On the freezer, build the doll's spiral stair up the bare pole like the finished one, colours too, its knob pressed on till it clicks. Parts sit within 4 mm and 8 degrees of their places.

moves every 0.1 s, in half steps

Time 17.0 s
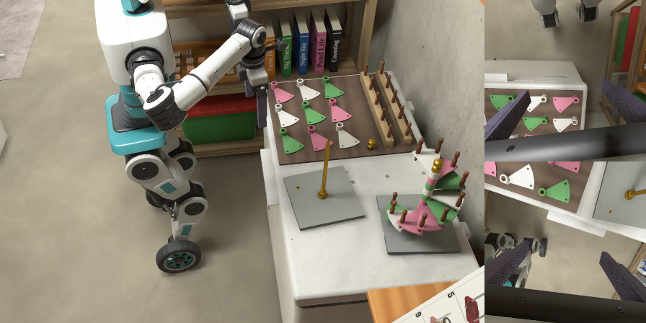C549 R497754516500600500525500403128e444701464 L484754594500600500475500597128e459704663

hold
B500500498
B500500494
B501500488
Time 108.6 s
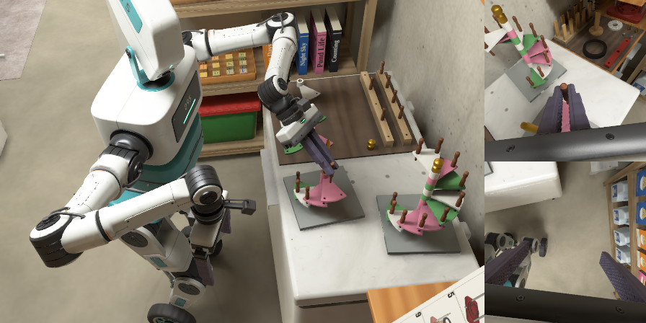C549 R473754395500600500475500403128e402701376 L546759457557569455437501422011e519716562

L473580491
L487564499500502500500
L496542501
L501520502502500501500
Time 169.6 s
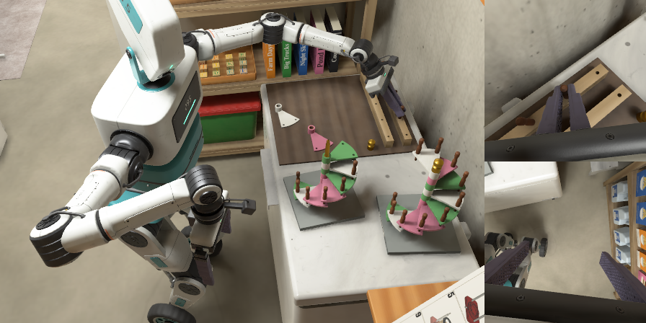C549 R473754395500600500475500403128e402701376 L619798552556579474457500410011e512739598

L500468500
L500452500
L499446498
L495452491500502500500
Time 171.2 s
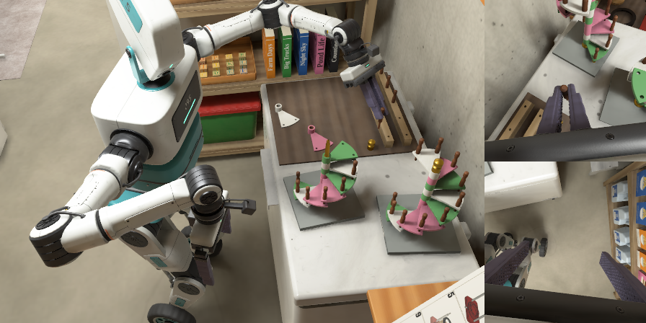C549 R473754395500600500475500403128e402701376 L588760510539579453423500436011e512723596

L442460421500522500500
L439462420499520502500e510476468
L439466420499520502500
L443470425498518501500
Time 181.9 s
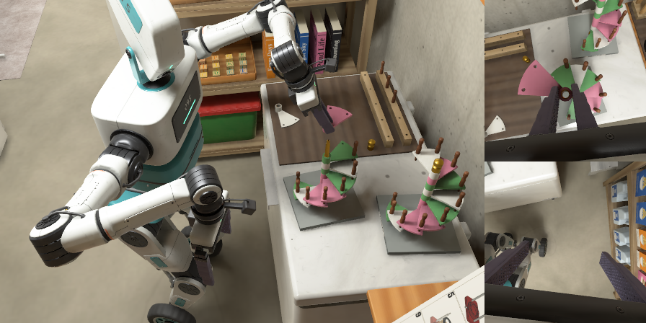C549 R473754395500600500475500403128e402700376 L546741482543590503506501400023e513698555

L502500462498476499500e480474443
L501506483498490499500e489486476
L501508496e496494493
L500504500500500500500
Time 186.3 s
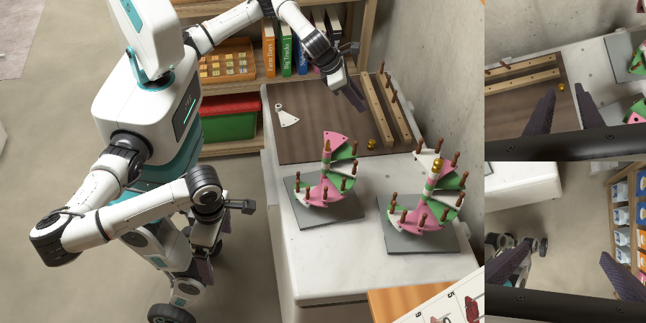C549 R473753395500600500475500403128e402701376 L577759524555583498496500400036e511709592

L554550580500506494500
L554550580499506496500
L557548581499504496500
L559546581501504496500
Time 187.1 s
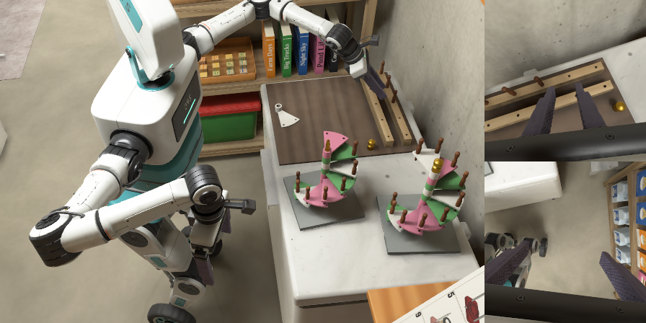C549 R473753395500600500475500403128e402701376 L603780559559580493489500401036e504723610

L559536581501502496500
L550528567501502496500
L536518546
L520510527
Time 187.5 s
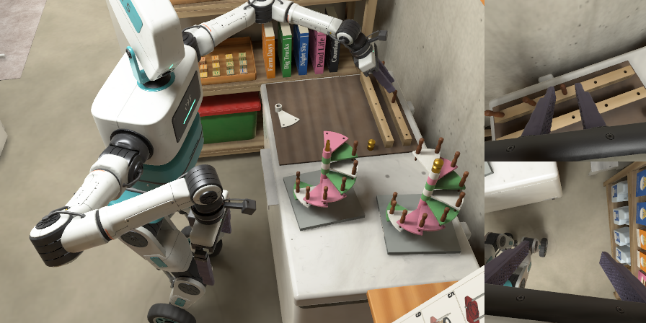C549 R473753395500600500475500403128e402701376 L612785573561579492487500401036e504727611

hold
hold
hold
L500500500
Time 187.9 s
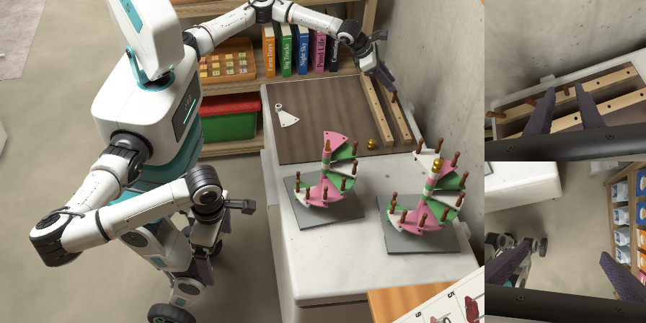C549 R473754395500600500475500403128e402701376 L613785573561579493488500401036e504727610

L504506501500500500496
L514518498
L520534496500500500490
L520546498
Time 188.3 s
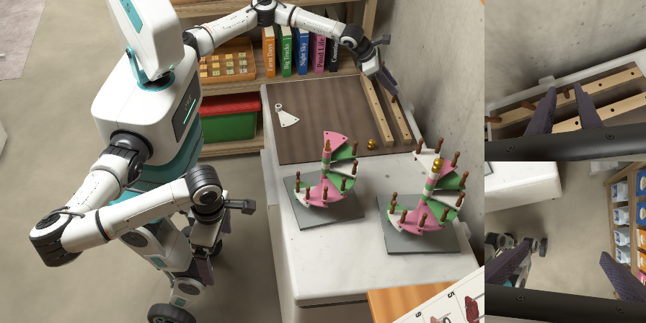C549 R473754395500600500475500403128e402701376 L616791573561579492487500401026e506729608

L515548500500500500492
L508542500
L504528499
L500512500
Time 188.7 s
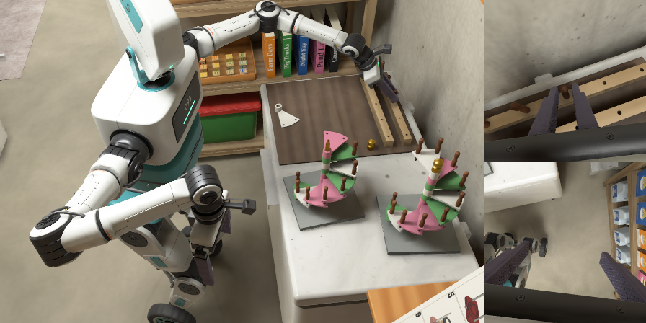C549 R473754395500600500475500403128e402701376 L618799572561579492487500401024e508733605

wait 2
L501500502500500500482
hold
L500500500
hold
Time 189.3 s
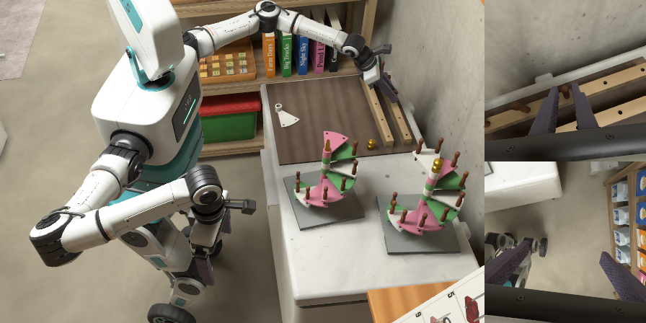C549 R473754395500600500475500403128e402701376 L618799573561579492487500401023e508733605

hold
hold
L500490500
L500474500
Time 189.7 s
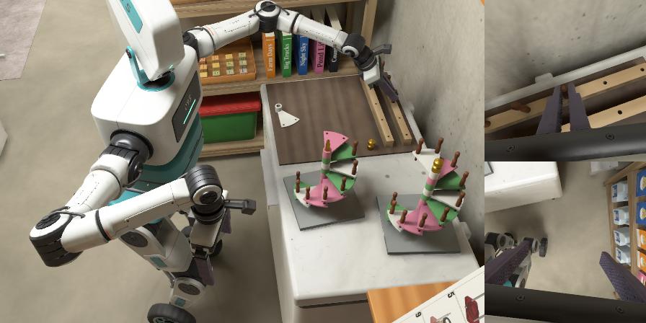C549 R473754395500600500475500403128e402701376 L618798573561579492487500401011e508732606

L500456500
L500446500
L493448491500502500500
L486458479500506500500
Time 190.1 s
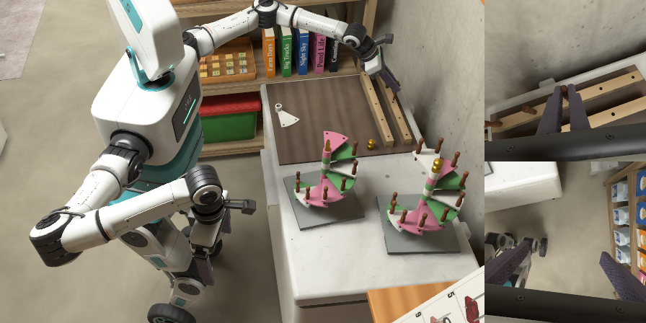C549 R473754395500600500475500403128e402701376 L617787572561579492487500401011e507729607

L471462458500510500500
L455458436500516500500
L444452422500522500500e489474513
L440450415501524502500
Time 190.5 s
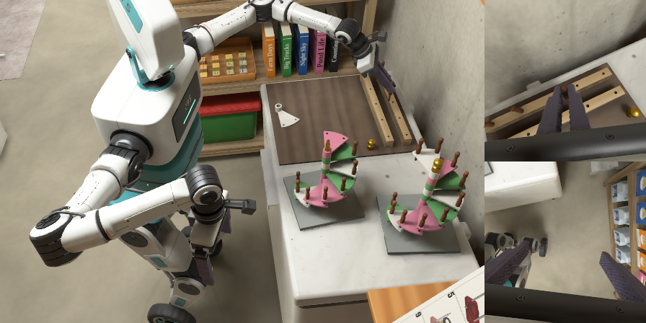C549 R473753395500600500475500403128e402700376 L608778559560578485476501403011e504724610

L440450415499524502500
L442450415499524502500
L442448415500524500500
L440448415500524500500
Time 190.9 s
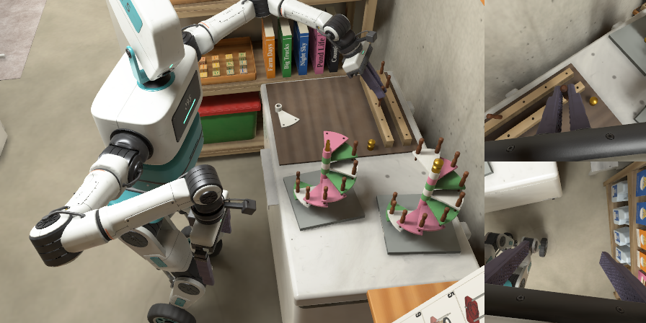C549 R473754395500600500475500403128e402700376 L595767541556579475459501409011e503720610

L440448415499524502500
L440450415499522502500e507470481
L440452415500520500500
L440454415498518501500
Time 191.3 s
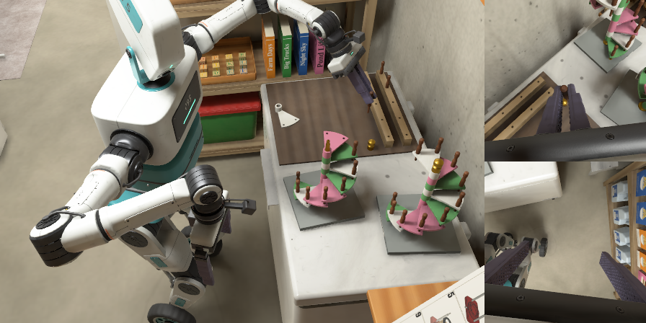C549 R473754395500600500475500403128e402701376 L582755522551579466444500417011e505715607

L440456413499518502500
L440456413498518501500
L438460414498518501500
L439466418498516501500
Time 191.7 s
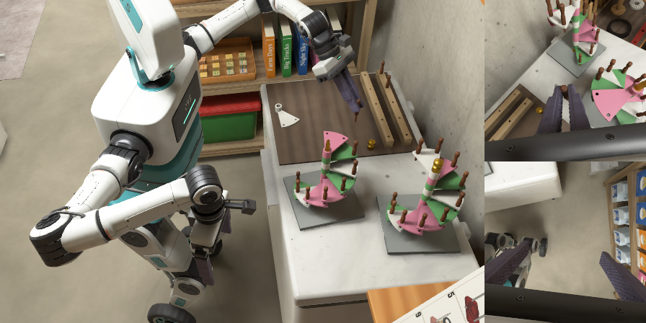C549 R473754395500600500475500403128e402701376 L568746504546579459434499425011e508710599

L451476431498512501500
L468492453498508501500e506484477
L483508476
L493524491498502501500
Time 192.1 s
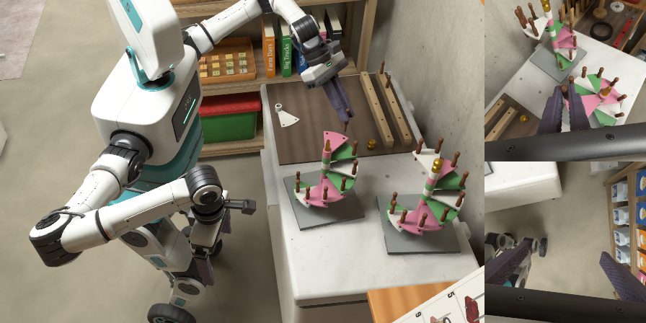C549 R473753395500600500475500403128e402700376 L560744493543578455429498429011e510706593

L499526498
L501514502
hold
hold
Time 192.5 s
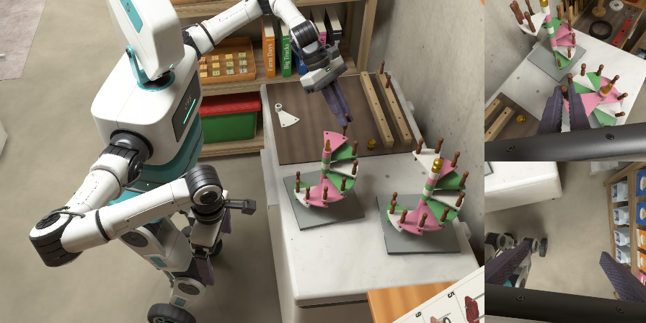C549 R473754395500600500475500403128e402700376 L560747493543578454429498430011e510708594

hold
L502502499500500500506
L501506498
L501510498
L499512498
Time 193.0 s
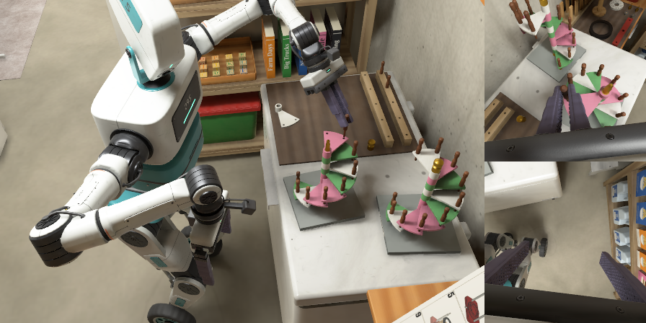C549 R473754395500600500475500403128e402700376 L560748492542578455429498430011e510709594

L500512500
L500512500
L500512500
L500512500
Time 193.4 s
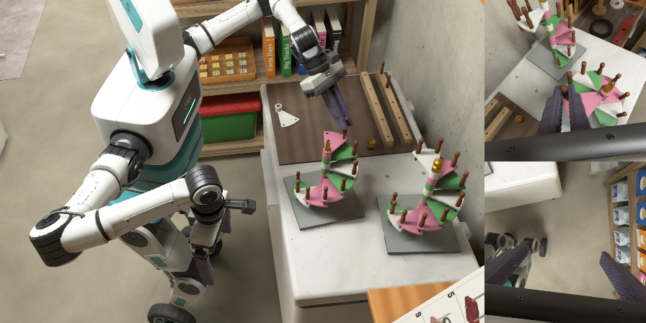C549 R473754395500600500475500403128e402700376 L560751492543578454429498430012e511710594

L499510502
L499510502
L498512501
L498512501
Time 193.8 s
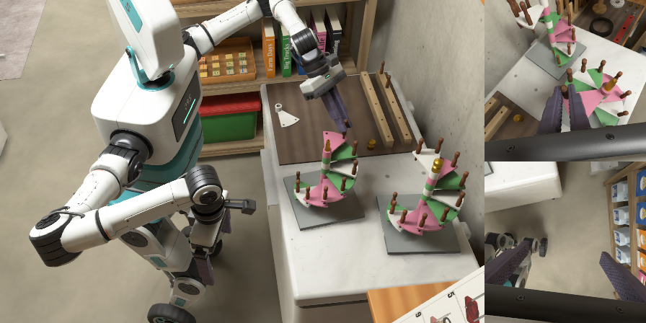C549 R473754395500600500475500403128e402700376 L560753492542578454429498430012e511711595

L500512500
L500512500
L500512500
L502510499
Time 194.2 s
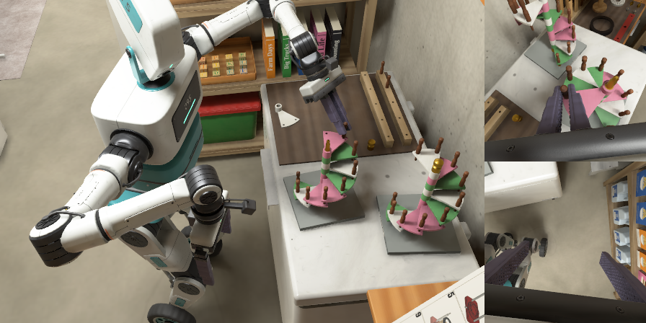C549 R473754395500600500475500403128e402700376 L560756492543578454429498430012e511712595

L501508498
L501506498
L500502500
hold
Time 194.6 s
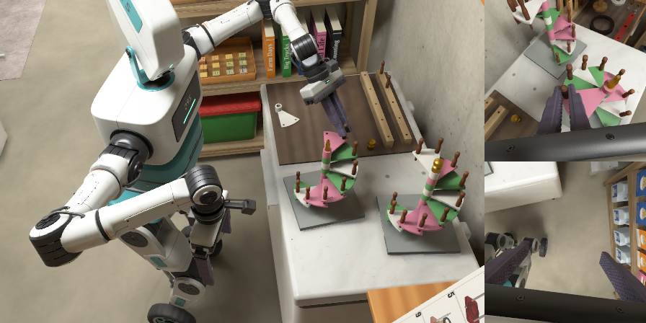C549 R473754395500600500475500403128e402700376 L560757492543578454429498430012e511713595

hold
L500500500500500500513
hold
hold
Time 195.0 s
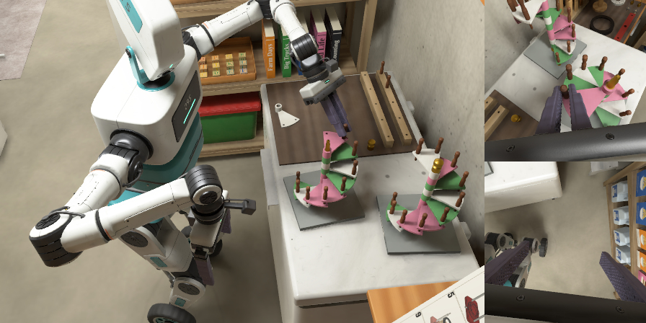C549 R473754395500600500475500403128e402700376 L560757492542578454429498430023e511713595

hold
hold
hold
hold
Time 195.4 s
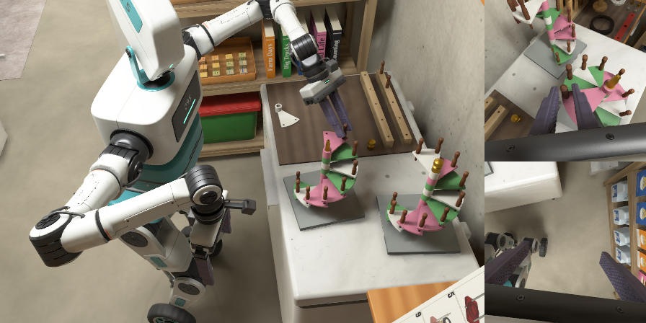C549 R473754395500600500475500403128e402700376 L560757492543578454429498430025e511713595

L499486502
L495468506500500500503
L492450509
L489444512500502500504
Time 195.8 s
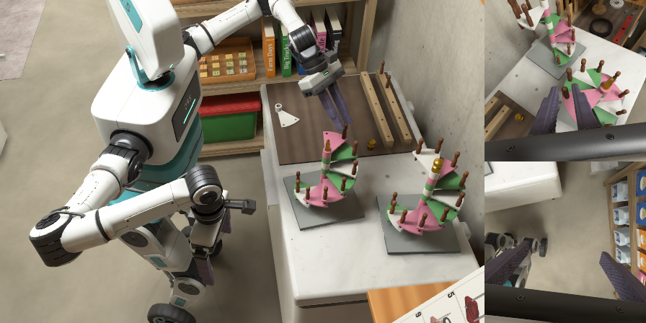C549 R473754395500600500475500403128e402700376 L559749494543578454429498430028e510710596

L486460517501506502500
L484488523503510503500
L475516543505524503500
L461540565507540504500
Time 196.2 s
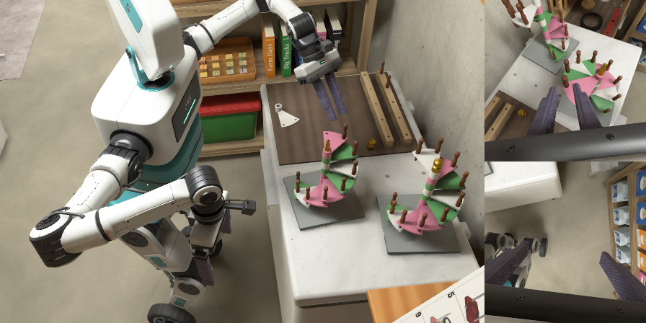C549 R473754395500600500475500403128e402700376 L554748501535580451420498440029e507711601

L452556585510550505500
L446562593510556505504e452540572
L444566595512558505500
L445566597513556502507
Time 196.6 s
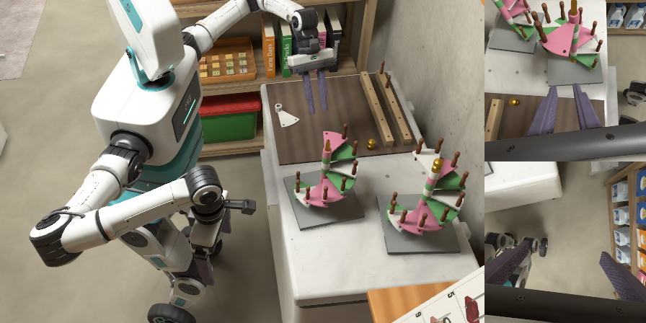C549 R473754395500600500475500403128e402701376 L542762521511585448403499477029e497720617

L445566599513556502500
L447566598513558501503
L450566600514558498500
L450568600516558497505
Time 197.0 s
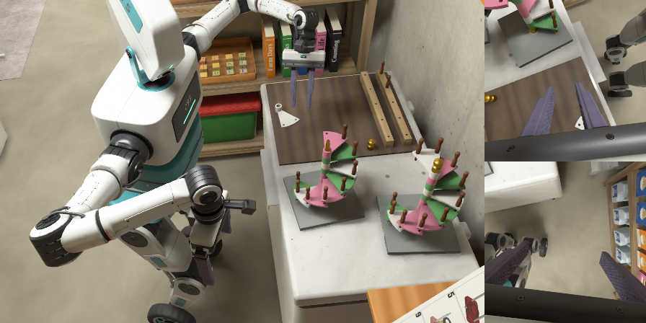C549 R473753395500600500475500403128e402701376 L531776543491589456402500520043e487727627

L450566600515558496500
L453564599515560494504
L456560594514562492500
L462554586514560492500
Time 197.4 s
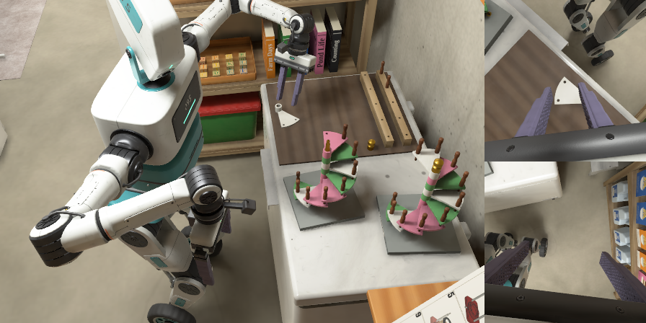C549 R473753395500600500475500403128e402701376 L521790564480594472421501561047e479730632

L470546575514556490500
L474538562512552490503
L483526542509538493500
L491514526505524494500
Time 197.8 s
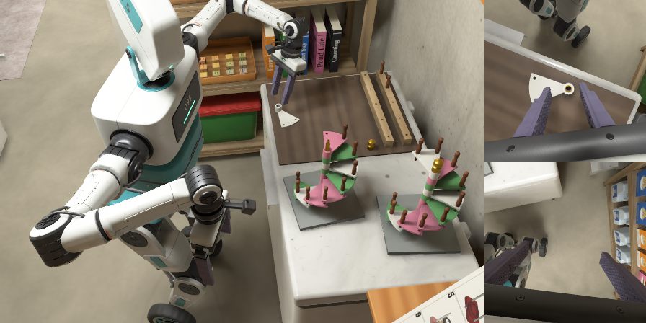C549 R473753395500600500475500403128e402701376 L516797576479597486445500583050e473731634

L497506511503512497500
hold
hold
L498514499500500500494
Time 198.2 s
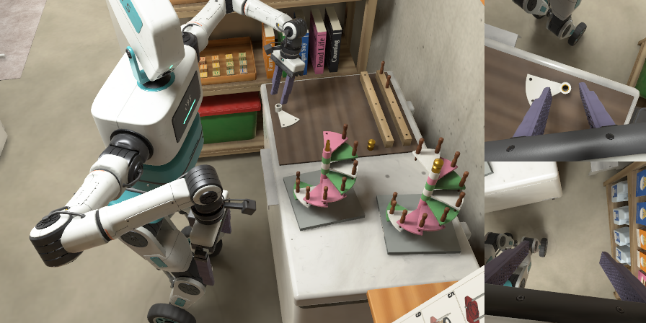C549 R473754395500600500475500403128e402701376 L516798577479597488448500585050e473731635

L495526497500500500488
L493538498
L495546497500500500486
L496542499
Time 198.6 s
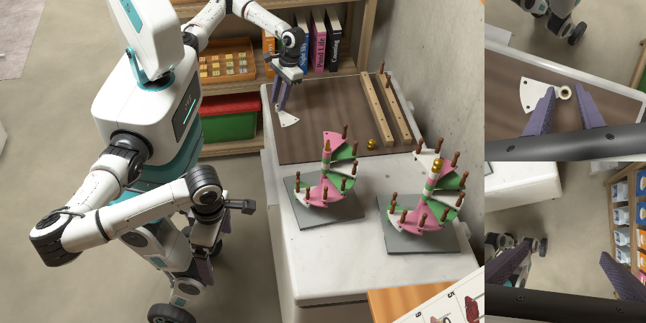C549 R473754395500600500475500403128e402701376 L515807576479597488448499585036e473732635

L500532500
L500518500
L499506498500500500478
hold
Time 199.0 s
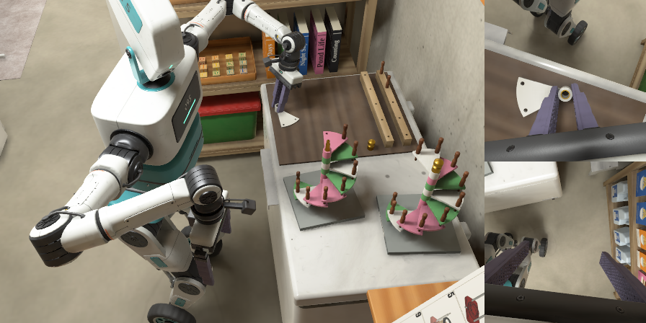C549 R473753395500600500475500403128e402701376 L515810576479597488448499585023e473733634

L500500500
hold
L500498500
L500484500
L500470500
L501464496500496500500
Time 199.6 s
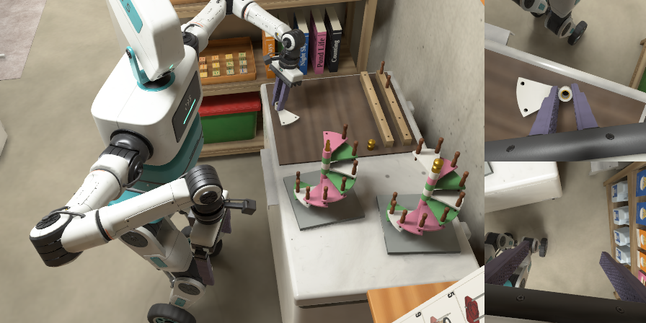C549 R473754395500600500475500403128e402701376 L515807576479597488448499585023e473732635

L503466489500490500500
L510462470500476500500
L517458449498460501500e521490494
L523452435500446500500e528488488
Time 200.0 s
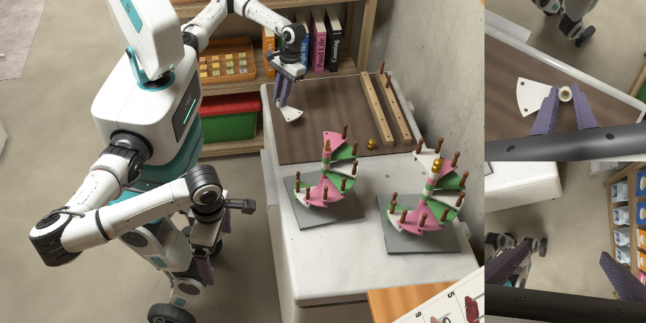C549 R473753395500600500475500403128e402700376 L517798570482597484433500574023e475731634

Re500498500 L525446426500438500500e533486484
L526444424500436500500
L524444424498436501500
L525444426498436499500
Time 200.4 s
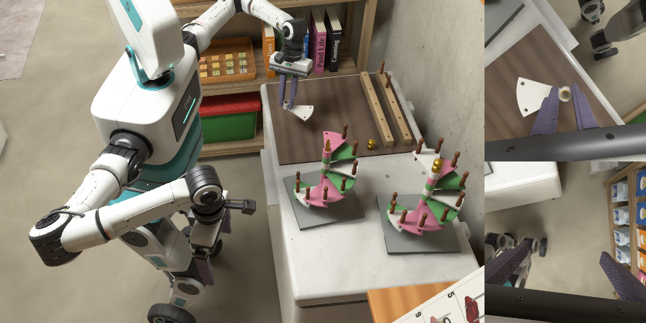C549 R473754395500600500475500403128e402700376 L522786554491597478407499536023e484728629

L525442426499434498500
L525440426500434500500e549472461
L523440429498434501500e547462455
L524442431498434501500
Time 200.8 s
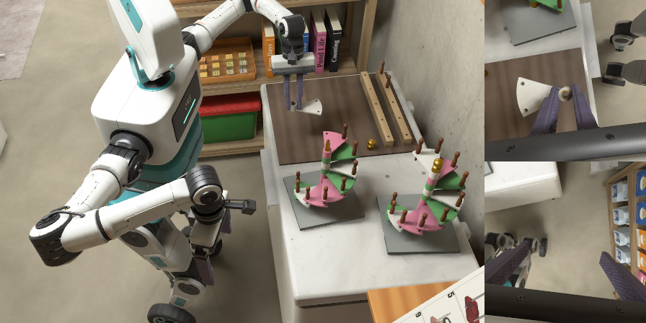C549 R473754395500600500475500403128e402700376 L527773538503597477401500487023e494722621

L523442429500436500500
L523440429500436500500
L521442429499434498500
L521444427499434498500
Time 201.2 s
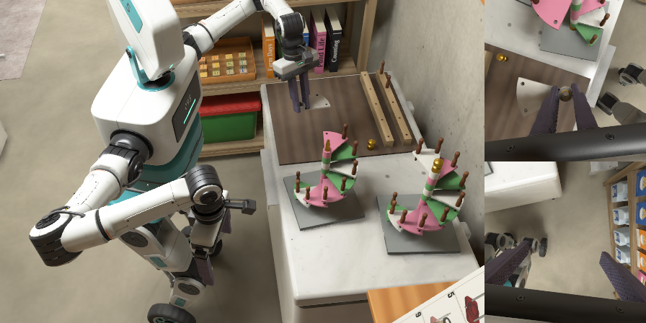C549 R473754395500600500475500403128e402700376 L532760522514597481418500442023e505712606

L523446427500436500500e531442414
L526450424498436501500e524440404
L525454422499434498500
L527460419499434498500
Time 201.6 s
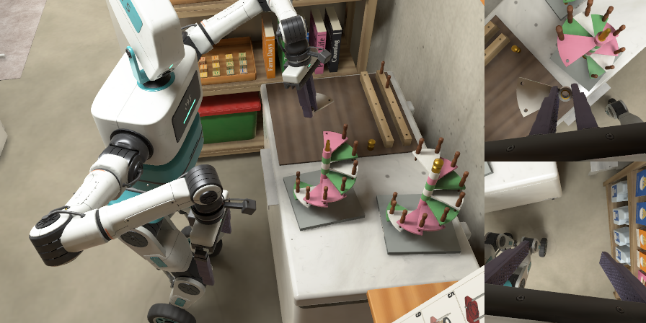C549 R473754395500600500475500403128e402700376 L537749506521597490456500410023e510700585

L528464417499436498500
L528470415499436498500
L528474417499438498500
L527482426499446498500
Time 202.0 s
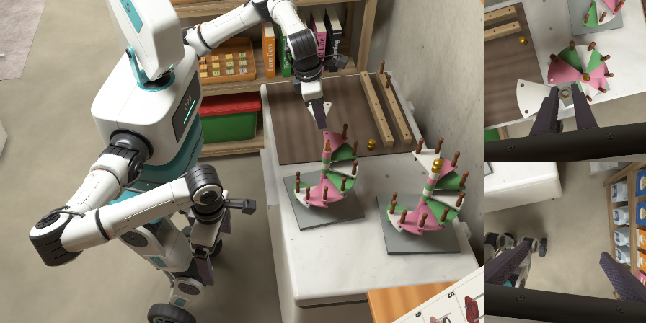C549 R473754395500600500475500403128e402700376 L543742487523597502503501400023e510693558

L522490440499456496500
L514500463499472496500
L508508483498488499500
L503508497498496501500
